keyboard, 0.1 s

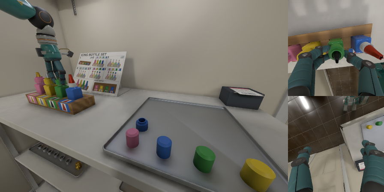R 429 -161 -66, 1 100 0, -78 0 63, 126, tips 0 -75 146, 12 74 147, -12 74 147. L -387 85 439, 1 100 0, 85 0 -53, 28, tips 0 25 145, 12 -22 146, -12 -19 145. Base. Head 39 20. Camera 206, 0 34 94, 100 0 0

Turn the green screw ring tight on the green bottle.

L> s1 e9 x15
